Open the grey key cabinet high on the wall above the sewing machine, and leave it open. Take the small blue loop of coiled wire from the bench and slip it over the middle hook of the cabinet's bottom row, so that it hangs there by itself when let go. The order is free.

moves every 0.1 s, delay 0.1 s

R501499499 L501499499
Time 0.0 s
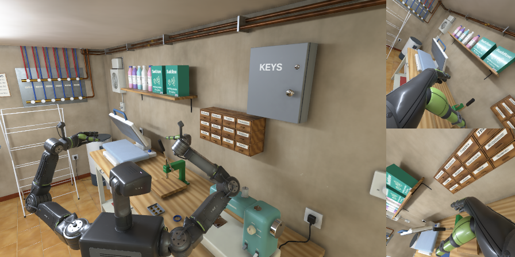C516 R477594529439514578580512559096t515488623i521606624m504606625r487607622l472604602e541636471 L364594534586517547547503412096t515512623i521394624m504394625r487393622l472396602e310658475

R501497499 L501497499
R501492499e500493500 L501492499e500493500
R501486498e501486500 L501485499e499486499
R501479498e501480500 L501479498e499480499
R501475499e499477500 L501474498e501476502
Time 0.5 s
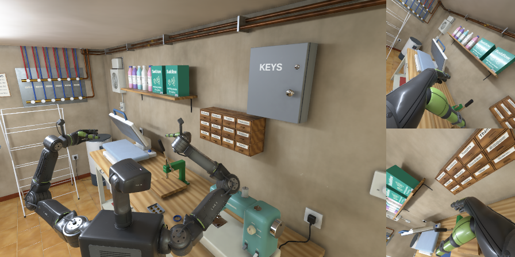C516 R477589529439514578580512559096t515488623i521606624m504606625r487607622l472604602e540633471 L364589534586517547547503412096t515512623i521394624m504394625r487393622l472396602e310654475

R501472499e498475500 L501472499e503474504
R501473498e498476500 L501473499e502475503
R501478498e500479500 L501478499e500479500
R501479499e500480500 L501479498e500480500
R501480499e501481500 L501479498e499480499
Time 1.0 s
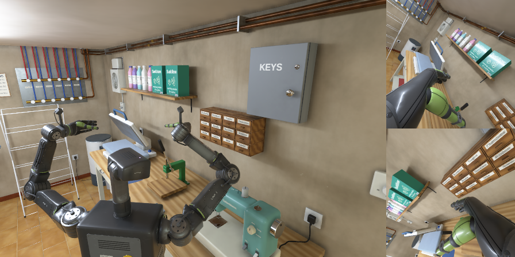C516 R477576529439514578580512559096t515488623i521606624m504606625r487607622l472604602e540620471 L364576534586518547547503412096t515512623i521394624m504394625r487393622l472396602e311642476

R501479498e500480500 L501478498e500480499
R501480498e500481500 L501479498e500481500
R501480498e500481500 L501479498e500481500
R501481498e501482500 L501481498e499482499
R502480498e501481500 L501480498e499481500
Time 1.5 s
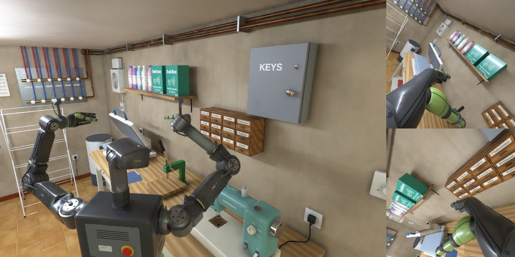C516 R477565529439514578580512559096t515488623i521606624m504606625r487607622l472604602e540609471 L364565534586517547547503412096t515512623i521394624m504394625r487393622l472396602e311631476

R501482498e502482500 L501482498e498482498
R501488498e503486500 L502488499e497487496
R501495499 L501495499e498493497
L501497498
R501499498
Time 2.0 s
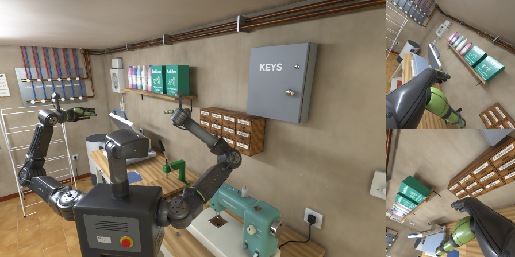C516 R477559529440514578580512559096t515488623i521606624m504606625r487607622l472604602e541601471 L364559534586518547548503412096t515512623i521394624m504394625r487393622l472396602e310623475

hold
hold
hold
Ri499500500m500493500r500499500
Ri497500500m500467494r500480501l501492504
Ri495500500m501444473r501448487l503463506
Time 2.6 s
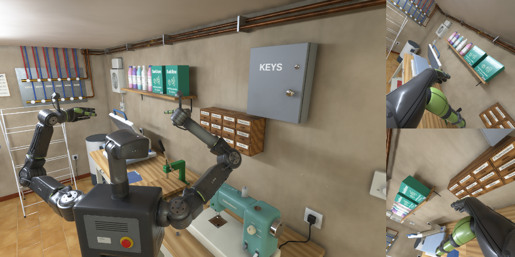C516 R477559529439514578580512559096t515488623i521606624m504602625r487606622l472604602e541601471 L364559534586517547548503412096t515512623i521394624m504394625r487393622l472396602e310623475

Ri495500500m502449457r502437457l507439486 L501499498
Rm501471460r502457447l506445457
Rm501491478r502485460l504473453
Rr501499486l501496471
Rm500500494r500500498l500501493
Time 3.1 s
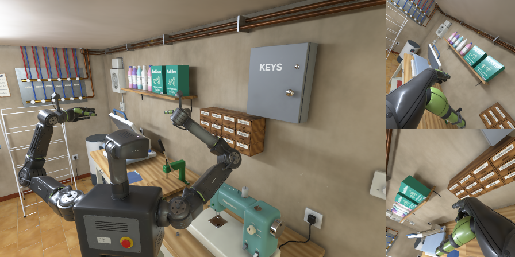C516 R477559529439514578580512559072t515488623i515605624m506543579r490540570l478538565e541601471 L364559534586517547547503412096t515512623i521394624m504394625r487393622l472396602e310623475

Rr500500497l501501497
Rl500500498
Rr500500498 Li498500500m500512501r500507501l500501500
Rr500500499 Li496500500m500543488r500533498l502518507
Li495500500m501559464r502561474l505549500
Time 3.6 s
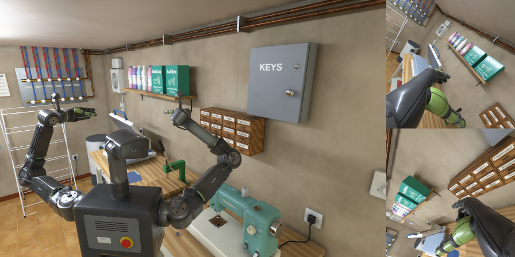C516 R477559529439514578580512559072t515488623i515605624m506544574r490540567l479539560e541601471 L364559534586517547547503412096t515512623i520394624m504401626r487397622l472397603e310623475

Lm502545454r502555453l507563475
Li498500500m502520465r504531452l505544455
Lr502506471l503516461
Lm501502493r500501491l501501481
Lm500500495r500500494l501500493
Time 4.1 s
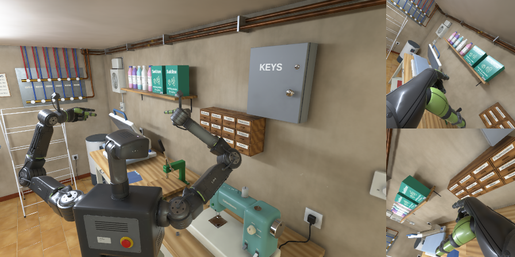C516 R477559529439514578580512559072t515488623i515605624m506544574r490540566l479539559e541601471 L364559534586517547548503412072t515512623i516395624m506456578r490459570l478461565e310623475

Lm500500497l501500496
Lr500500498
Lr500500499
R503499498500500501500t500505502i500490502 L503500499t500495501i500505501l500500499
R513497497498502504500t500512502i500483502 L509507499499501503500t500488501i500511501
R526495495496503508500t500511501i500484501 L518516500498503506500t500487501i500513501
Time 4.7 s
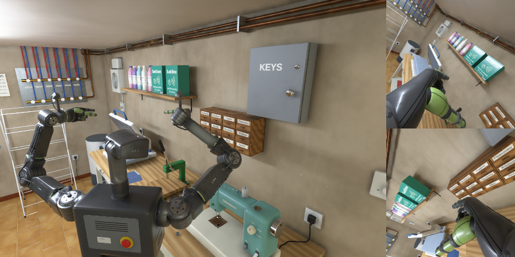C516 R478559529439514578580512559070t515489623i515603624m506544574r490540566l479539559e541601471 L365559534586517547547503412070t515511623i516396624m506456575r490460566l479461560e310623475

R540493491493505512500t500512500i500489500 L527526500497504508500t500494501i500505501
R549493488491506516500t500509500i500496500 L534533500496505509500t500490501i500511501m500500498r500500499l500500499
R552493484491505518500t500510500i500495500 L535536500496505510500t500495500i500504500m500500499r500501500l501500500
R551494481491504519500i500492500r500501499e518504476 L535537501497506511500t500490500i500509500m500500499r500500499l500500499
R550495477492503521500t500502500i500498500r500501500e519504471 L535538501497506511500t501480499i501519499m500500497r500500497l500499498
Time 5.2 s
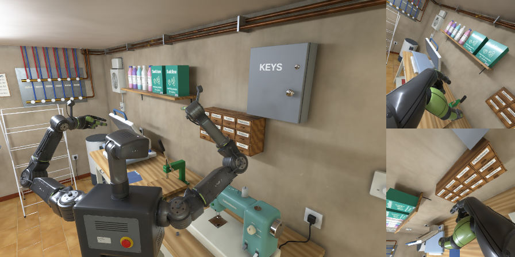C516 R499556525443510582578539549043t515506625i515585626m506544574r490540566l479539559e547603464 L379575535586533539540504409045t515495625i516413626m506456573r490460565l479461559e310626476

R549496474492502523500t500503500i500496500e518507472 L535538500496506510500t500498500i500504500m500500501r500499500l500499500
R547497472493501525500t500501500i500502500e518509470 L534539500496506510500t499507499i499493499l500500501
R545498470494499526500e517512471 L534539500497506510500r500500502
R543499468495497528500e515516475 L534539500498506510500
R539499467497496529500e513517477 L533539499498505510500t500502500
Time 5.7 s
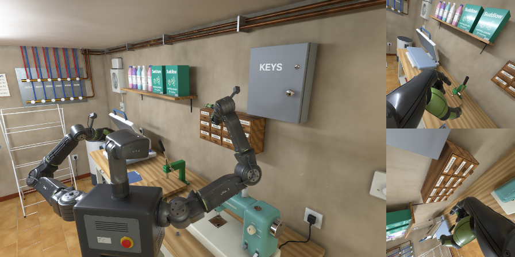C516 R525554511444496583552576539037t515511625i515582626m506544574r490541566l479539559e557608448 L397598535581551527529505404043t515493624i515414625m506456574r490459565l478461559e314629482

R534498468498495530500i500501500 L532540499497505510500
R530496469500494531500 L532540499497505509500
R525494473501494530500 L532539499498506509500
R521493475502493529500 L532540499498506509500e518507519
R517491478503492529500 L531541499498505509500e519506519
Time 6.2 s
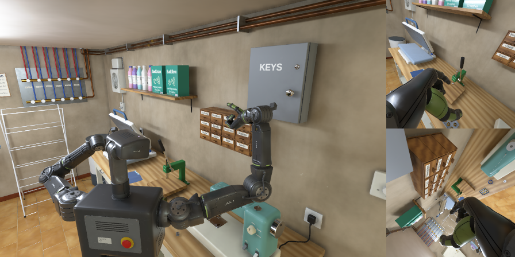C516 R544551494447466578499592540038t515511625i515583626m506544574r490541566l479539559e563617436 L416621535573566517518505402046t515495624i515412625m506456574r490460566l478461559e322633492

R514488481504492529500 L530540498498505509500
R512485484504492530500 L531540497498505509500
R510484486504492530500 L531541498499505509500
R509482489504491529500 L531541498499506508500
R509480491505491529500 L531541497499506508500
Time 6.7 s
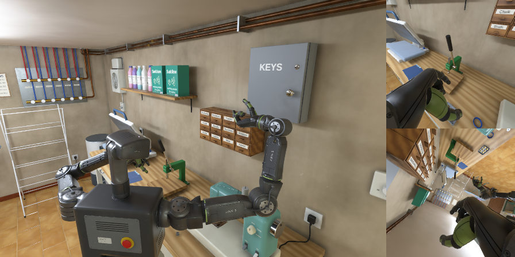C516 R553544484466435568444572541038t515511625i515583626m506544574r490541566l479539559e566626426 L433644534561579507507504400046t515495624i515412625m506456574r490460566l478461559e335638502

R508479493505491529500 L530541497499505508500
R508479494505490529500 L530541497499504508500e531511513
R509479495505490528500 L530541497499505508500
R510479496504490528500 L530541496499505508500
R511481496504490528500 L530542496499505508500
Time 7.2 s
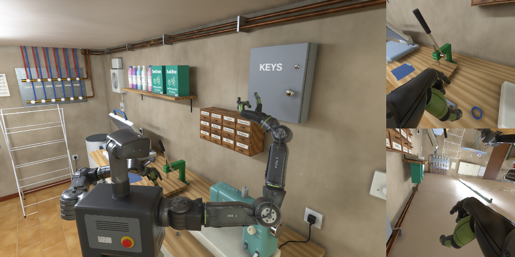C516 R560532481496419558409527532038t515511625i515583626m506544574r490541566l479539559e566630417 L451668532549587499496501400046t515495624i515412625m506456574r490460566l478461559e351646510

R512482496504490529500e499503494 L529541497499504507500
R514484496504490529500 L527540496499504506500e532513504
R514485495504489529500 L524537496500503505500e528512502
R515486495504489529500 L517529497500502503500
R516489494503490528500 L510519497500501502500
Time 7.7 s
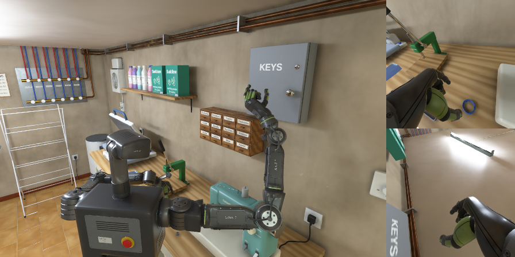C516 R570524479531422555405472513038t515511625i515583626m506544574r490541566l479539559e566631413 L466691530536593494488498401046t515495624i515412625m506456574r490460566l478461559e368654512

R517492493503490528500 L504508498
R517494491503489528500 L500502499
R514496492501491523500
R509498494500493517500
R508500495501494514500
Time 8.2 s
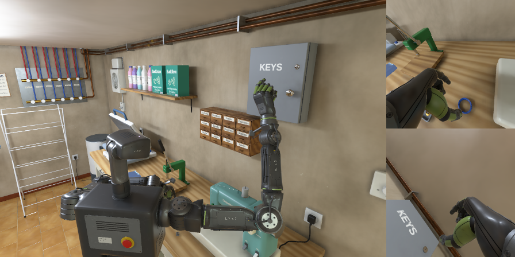C516 R581522476555442561431428495038t515511625i515583626m506544574r490541566l479539559e566632412 L469697530534594494487498401046t515495624i515412625m506456574r490460566l478461559e372657512

R508500493502494515500
R510502489501492520500
R513505485500488526500e500503497
R511508481500486527500e500504497
R506510477500485526500e500504495
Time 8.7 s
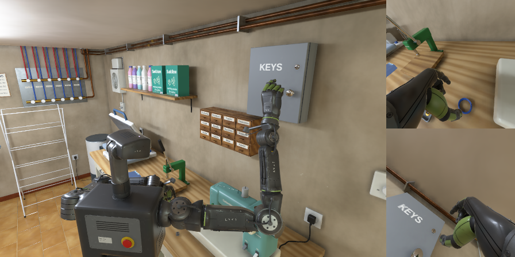C516 R588525472562464570463408485038t515511625i515583626m506544574r490541566l479539559e566633412 L469697530534594494487498401046t515495624i515412625m506456574r490460566l478461559e372657512

R501511475499484524500e499504493
R496511473498483521500e499504494
R494510476498486516500e499504495
R493507482499490510500e498504496
R495502490e499502498
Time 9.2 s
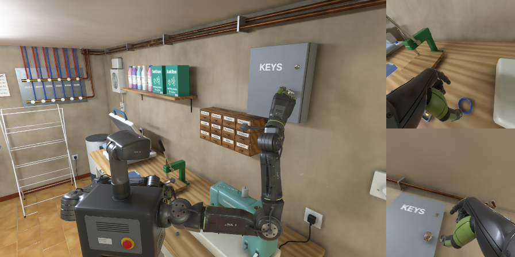C516 R588532460549489587508402483038t515511625i515583626m506544574r490541566l479539559e565636409 L469697530534594494487498401046t515495624i515412625m506456574r490460566l478461559e372657512

R497499497500499501500e499501499
Re499500500
R498499499
hold
hold
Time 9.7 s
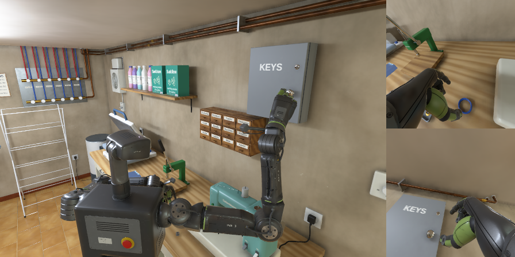C516 R587533459546491589513402484038t515511625i515583626m506544574r490541566l479539559e565636408 L469697530534594494487498401046t515495624i515412625m506456574r490460566l478461559e372657512

hold
R498498498 L498498499
R497497497 L498498498
hold
R498498498
hold
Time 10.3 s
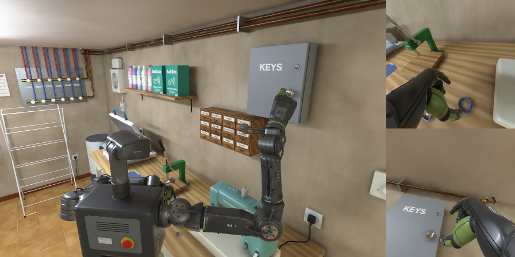C516 R587533458546491589513402484038t515511625i515583626m506544574r490541566l479539559e565636409 L469696529534594494487498401046t515495624i515412625m506456574r490460566l478461559e371657512

hold
R505498509 L500509498
R513497521 L500521496
R521497531 L501531495500499500500e504515495
R526497537 L503536495e506516494
R528496540 L504535495501499500500
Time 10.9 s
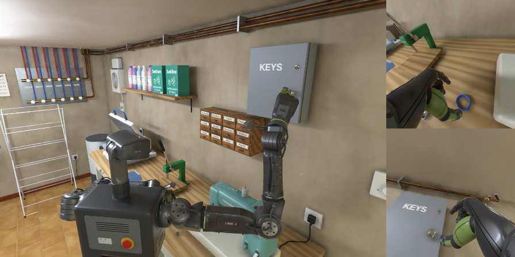C516 R593532466545491589513402484038t515511625i515583626m506544574r490541566l479539559e565634411 L469705528534594494487498401046t515495624i515412625m506456574r490460566l478461559e372661511

R528496541500499500500 L503530496
R526497539 L503522497
R523496534 L504516498500500500500
R517496528 L504513498
R511497521e499489513 L503510498
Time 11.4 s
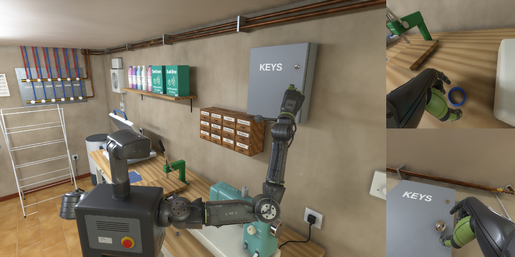C516 R609531488544492589513402484038t515511625i515583626m506544574r490541566l479539559e566627421 L472720527534594495488498401046t515495624i515412625m506456574r490460566l478461559e375670507

R506497514 L501505498
R504496509
R502498506
hold
Li500500501
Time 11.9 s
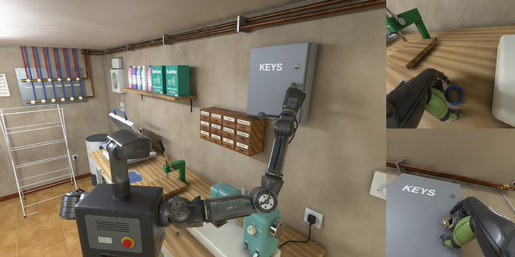C516 R614531497545492589513402484038t515511625i515583626m506544574r490541566l479539559e565623427 L473723526534594495488499401046t515495624i515411625m506456574r490460566l478461559e376671506

hold
hold
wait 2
R497499500
Li501500500
hold
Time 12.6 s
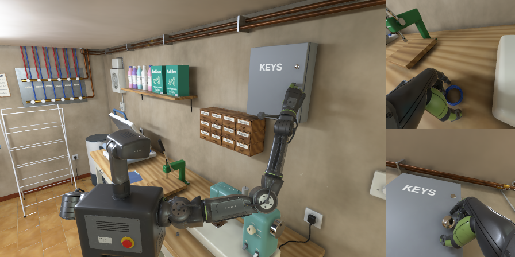C516 R614531497545492589513402484038t515511625i515583626m506544574r490541566l479539559e565623427 L473723526534594495488499401046t515495624i515412626m506456574r490460566l478461559e376671506

hold
Rt500504500i500495500 Lt500489500i500509499
Lt500488500
Rt500504500 Lt500489500i499511500
Rt500504500i500495500 Lt501500500i499503500
Ri500495500 Lt501491499i501513499m500500498r500500499l501500499
Rt500504500i500495500 Lt502479496i503524496m500500497r500500497l501500497
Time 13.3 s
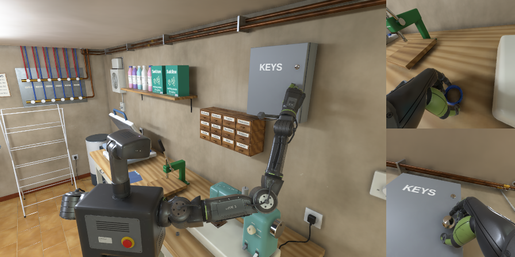C516 R614531497545492589513402484031t515515625i515578626m506544574r490541566l479539559e565623427 L473723527534594495488499401031t515484625i515420626m506456574r490460566l478461559e376671507

Rt500504500i500494500 Lt502469492i504531492m500500497
Rt500505500i500494500 Lm500500497r500500497
Rt500505500i500494500 Lt503468491i503531491m500500497r500500497l501500498
Rt500505500i500494500 Lm500500497l501499498
Rt500505500i500494500 Lt503470492m500500497r500500497l501499498
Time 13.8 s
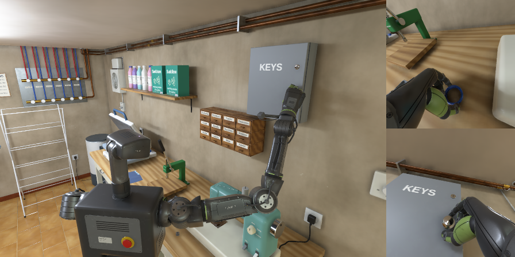C516 R613531497545491589513402484020t516521625i516569626m506544574r490541566l479539559e565623427 L473723527534594495488499401027t515482624i516424625m506456570r490460562l479461556e376671506

Rt500505500i500494500 Lt502472493i502529492m500500497r500500497l500500498
Rt499506500i500494500 Lt502474494i502527493m500500497l500500498
Rt500506498i500494498 Lt502476494i502525494m500500497r500499497l500500498
Rt501515495i502484494m501500498r500500498l500501498 Lt502477495i503523495m500500497l500499498
Rt502524492i504476490m501500497r500500497l501500497 Lt502479495i503522495m500499498
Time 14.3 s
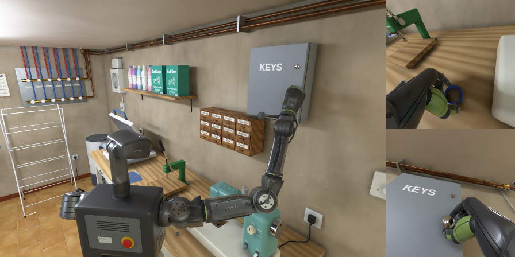C516 R614531497545492589513402484013t515526625i515564626m506544574r490541566l479539559e565623427 L473723526534594495488499401028t515483624i515424625m506456565r491460558l479460553e376671507

R495498497500501500500t503527490i505474489m500500497l501501497 L498493500t501480496i502521496r499499499l500499499
R489498494500503500500t503527490i505474489m500500497r500500497l501501497 L497482500m500499499l500499499e500489506
R482498490501505499500t502528490i505474488m500500497r500500497 L492467499500499500500t501478495i502522495r499498499e496483508
R475498487501506499500m500500497l500500498 L485456498500498500500e491478509
R467498484500509500500t502526490m500500497r500500497l500500498 L480451498499497500500e489477508
